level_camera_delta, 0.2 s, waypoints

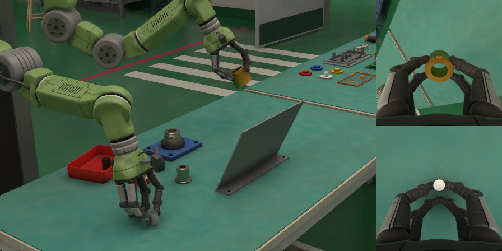R -117 677 1250, 24 95 -17, -57 0 -82, 16, tips 18 -16 145, 18 17 145, -18 4 146, -18 -5 146. L 133 524 1842, 49 87 -8, -86 47 -21, 36, tips 19 26 145, 18 -26 146, -18 -26 146, -18 26 146. Base. Camera 700, -1 35 94, 100 3 0

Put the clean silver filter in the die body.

R500497500500500500485t500530482i500457473m500457464r500543465 L499499500500500500485t498469486i509545475m509545475r509455475 B500500500
